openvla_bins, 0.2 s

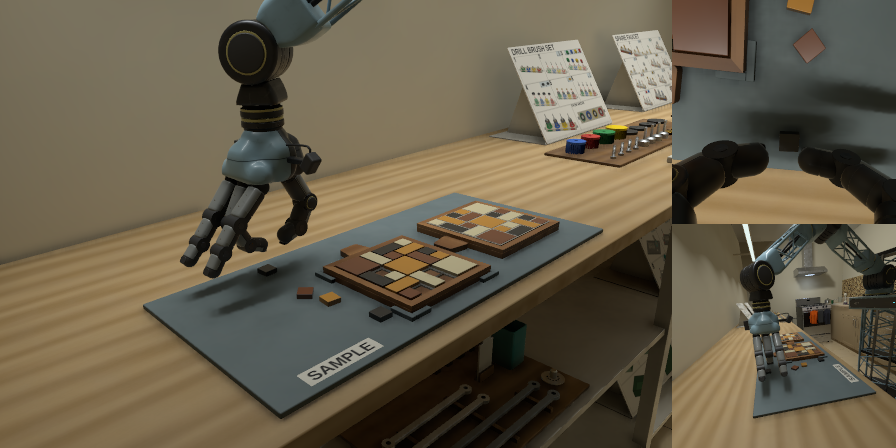R -94 31 849, 4 94 34, -71 27 -66, 23, tips 0 -25 158, 30 124 157, 0 22 160, -30 122 159. Camera 376, -3 -94 -35

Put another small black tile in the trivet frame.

122 134 132 128 128 128 40 128 128 128 128 128 128 128 128 128 128 128 128
